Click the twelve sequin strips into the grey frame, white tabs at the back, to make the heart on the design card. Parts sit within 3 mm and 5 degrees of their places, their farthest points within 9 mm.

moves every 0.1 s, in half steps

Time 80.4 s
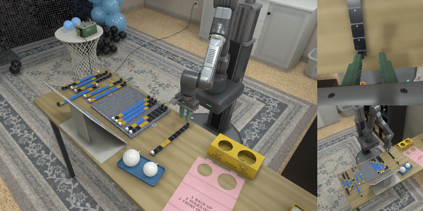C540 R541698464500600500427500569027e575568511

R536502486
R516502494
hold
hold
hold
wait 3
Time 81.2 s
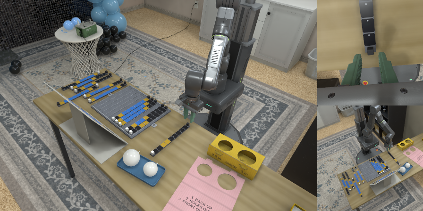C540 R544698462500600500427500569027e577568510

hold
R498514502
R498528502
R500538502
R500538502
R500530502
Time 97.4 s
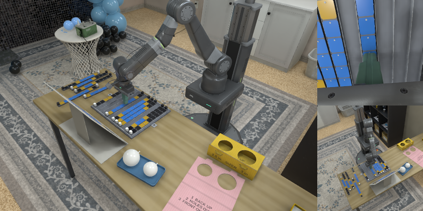C540 R462705500500600500427500568000e529585518

R502518500
R504520502
R504526502
R504532502
R504534502
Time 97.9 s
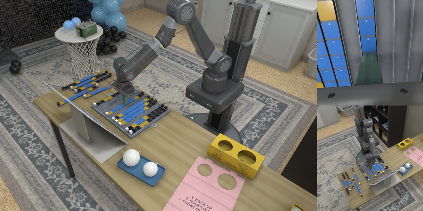C540 R462705500499600500427500568000e528586517

hold
hold
R504512502
R502490506500500498527
R498466526500502500500
R492448548
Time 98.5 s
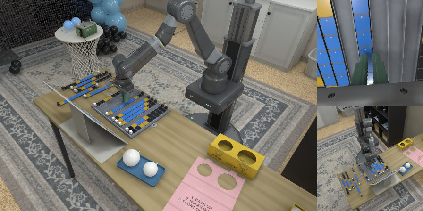C540 R461701503500600500427500569019e530584519

R485462574
R481484592500502500500
R479496600
R479500600500502500500
R479504600
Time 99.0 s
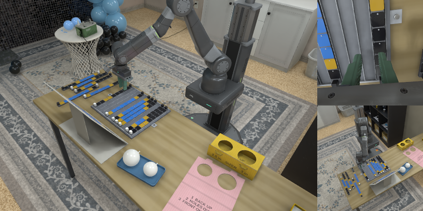C540 R456697525500600499428500570027e528581531

R477504600502504500500
R477502600
R479502598
R483502590500502502500
R483502576500504502500
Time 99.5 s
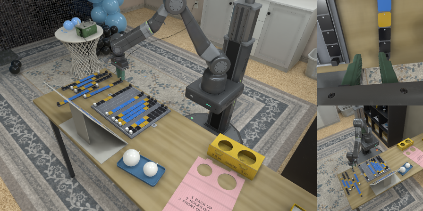C540 R449697553500600500430500572027e523583543

R489502554
R494502534
R498500514
hold
R502500500
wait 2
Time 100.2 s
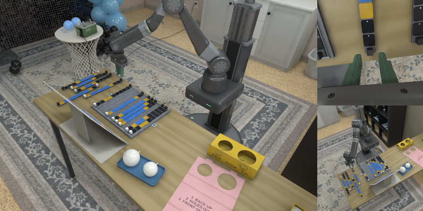C540 R448698559500600500431500572027e521585547

hold
R502514500
R504526500
R504536500
R502538500
R502530500
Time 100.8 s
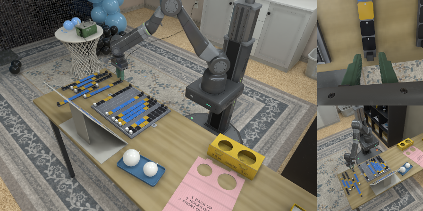C540 R448703559500600500431500572027e518587547

R502518500
R502508500
hold
hold
R504502500500500500473
hold
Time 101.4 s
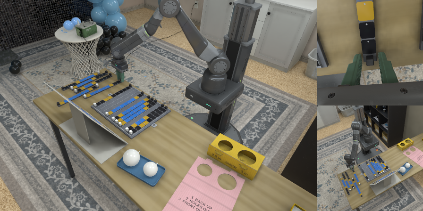C540 R448707559500600500431500572027e517588547

hold
hold
hold
hold
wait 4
R502486500
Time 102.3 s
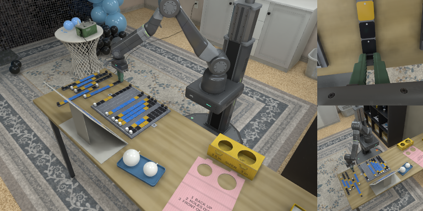C540 R448707559500600500431500572011e517588547

R504470496498500502500
R516452480494500508500
R534446462490498510500
R557460443492496508500
R573484427496496504500
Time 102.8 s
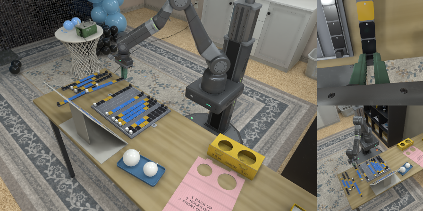C540 R457696550494600495430500571011e528579545

R581498419498496502500
R583504419498496500500
R579506425498496500500
R569506433500496500500
R550504450
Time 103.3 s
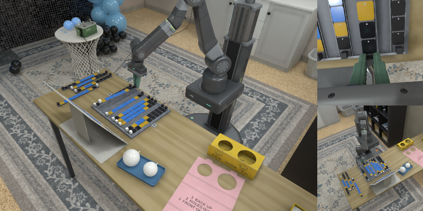C540 R476697530494600494427499569011e542572537

R532502468498498500500
R516500486498498500500
hold
R502502500
hold
R500504500
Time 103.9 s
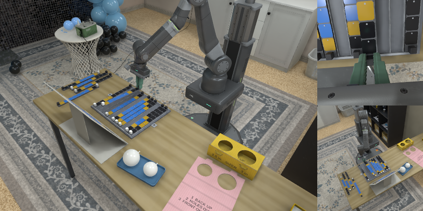C540 R479697527494600494427500568011e545571535

R500512500502500498500
R500524498504500496500
R500530498506500496500
R500530498504500496500
R502522500502500498500
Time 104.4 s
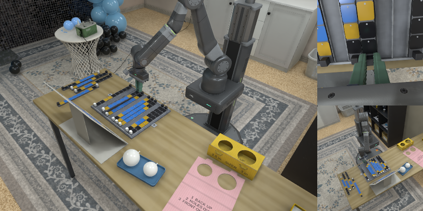C540 R479703527498600497427500568011e540574533

R502514502
R504508502
R504504504502500500500
R504502502504500498500
R502502500504500496510
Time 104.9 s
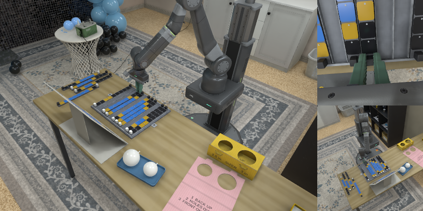C540 R479705527499600499427500568011e538575532

R502502500502500496506
hold
hold
hold
hold
R492494490
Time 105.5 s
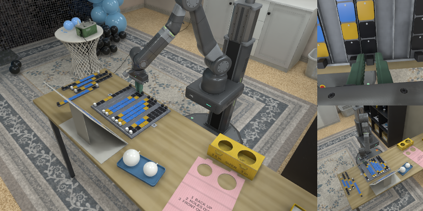C540 R479705527500600500427500568017e537575532

R478486474
R458486452
R441490433500500500483
R429494423
R431500425
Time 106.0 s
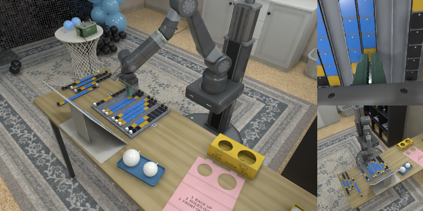C540 R466701514500600500427500568004e532580525

R447508441
R464516460500502502500
R482518480
R496518494
R500518500
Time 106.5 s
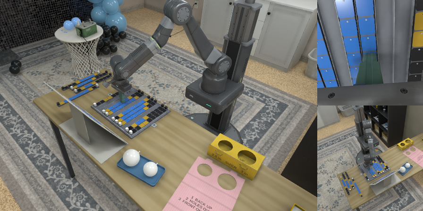C540 R457705504500600500427500569000e526587520

R502520500
R502526500
R502532500
R502534500
hold
hold
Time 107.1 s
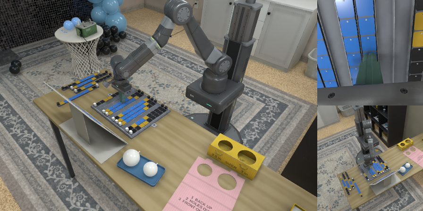C540 R457705504499600500427499569000e525587519

R502512500
R500490504500500498527
R492466524
R484448550
R473462576
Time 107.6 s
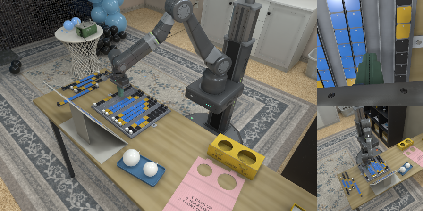C540 R455698511500600500427500569010e527585523

R467484590
R461498598
R463500600
R463502600500498502500
R463502598
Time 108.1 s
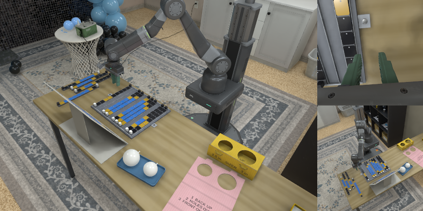C540 R444697537500600500427500568027e521586536

R461502598
R463502598
R463504598
R463502598
R465502590
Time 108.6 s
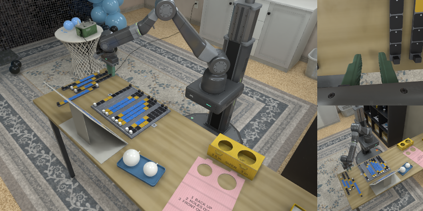C540 R433698563500600500427500568027e513592548

R471502578
R479502554
R488500534
R496500516
hold
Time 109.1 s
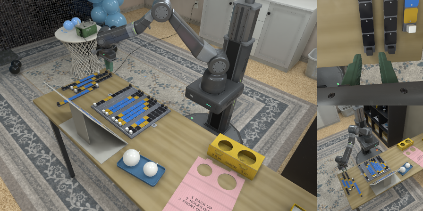C540 R429698574500600500427500568027e509597555

hold
hold
R502512498
R502526498
R504536500
R504538500
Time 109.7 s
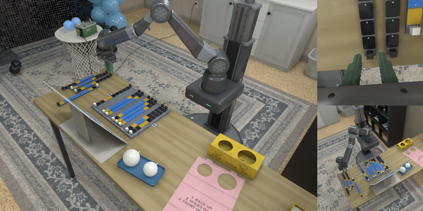C540 R429702574500600500427500568027e507599555

R502530500
R502518500
hold
R502502500
R502500500500502500473
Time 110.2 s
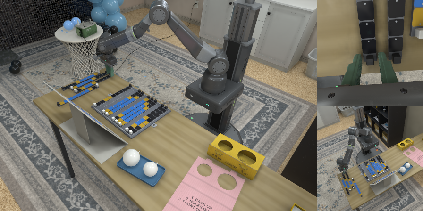C540 R429707574500600500427500568027e506600555

hold
hold
hold
hold
hold
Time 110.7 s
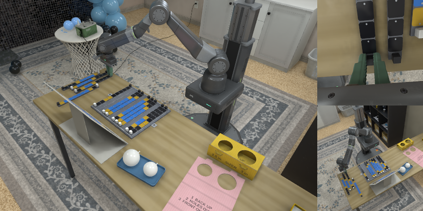C540 R429707574500600500427500569011e506600555

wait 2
R502488500
R504472496498500502500
R516452482494500506500
R532444466490500510500
R556456449492498510500
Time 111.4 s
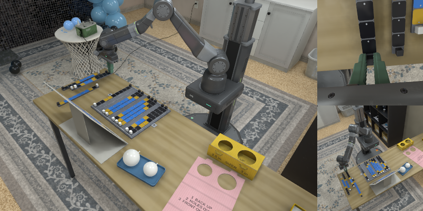C540 R432698570496600496427500569011e512593554

R575480433
R585498425498500500500
R587504423
R585504423498500500500
R585504425
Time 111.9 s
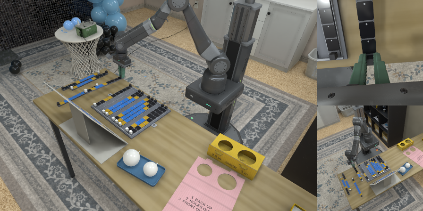C540 R451696553494600494427500568011e528580545

R579504431
R571504437
R552504454
R532502472
R514500486
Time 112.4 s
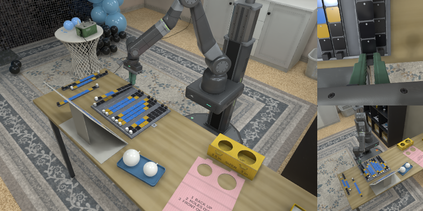C540 R468697537494600494427500568011e538574539

R506502496
hold
hold
R502512500502500498500
R500524498506500496500
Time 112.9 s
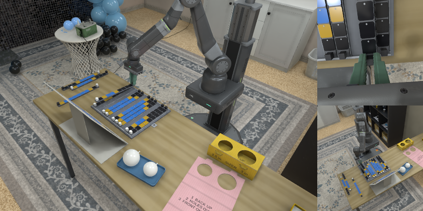C540 R469698536495600494427500568011e538574539

R500530498506500496500
R500528498504500496500
R502522500
R502514500
R504508502502500500500
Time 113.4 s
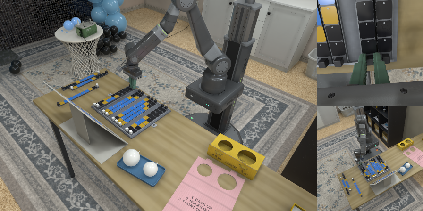C540 R469704536498600497427500568011e533577537

R506506504
R504502502502500498500
R502500500504500496510
R502500500504500496506
hold
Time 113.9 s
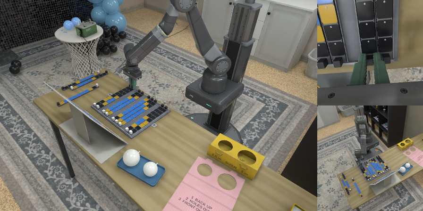C540 R469704536500600500427500568011e532578536

hold
hold
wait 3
R492494490
R478488476
R456488452
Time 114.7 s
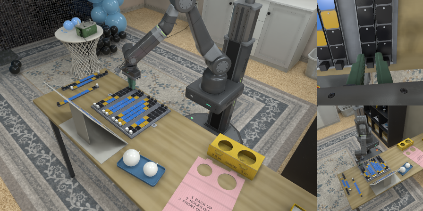C540 R467703534500600500427500568017e531579535

R439490431500500500483
R431494421
R433500425
R447508441
R464516460
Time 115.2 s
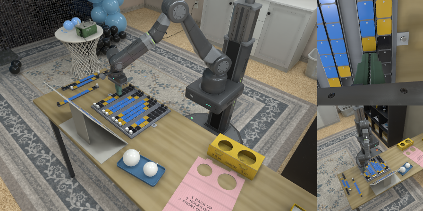C540 R450702516501600501427500568000e522588526

R482518480
R496520494
R502518500
R504518500
R504526500
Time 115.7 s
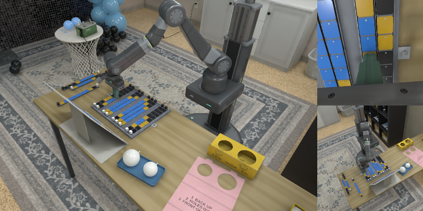C540 R448705513500600500427500568000e520591524

R504532500
R504534500
hold
hold
R504512500
R502490504500500500538
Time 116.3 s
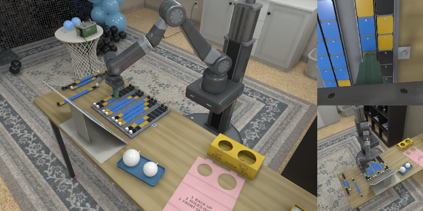C540 R448705513500600500427500568000e520591524

R496466522
R486448546
R475460572500502500500
R469482590
R467498596
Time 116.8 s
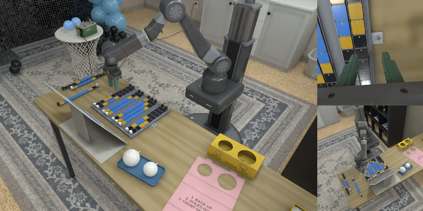C540 R442697527500600500428500569038e520588532

R467502596
R467502596
R465502596
R465502596
R467502594
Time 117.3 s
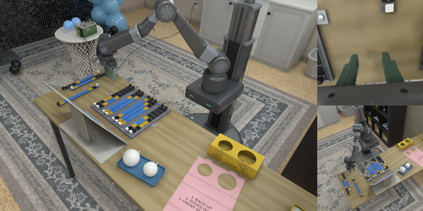C540 R433697553500600500427500569038e512593544

R467502594500502500500
R467502594
R469502588
R475502574
R484500552
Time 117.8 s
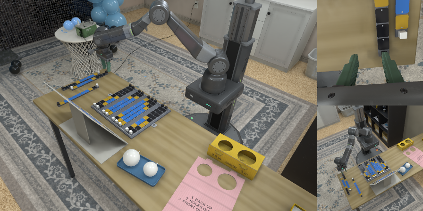C540 R424698576501600500428501569038e506601556

R490502532
R496500514
hold
hold
hold
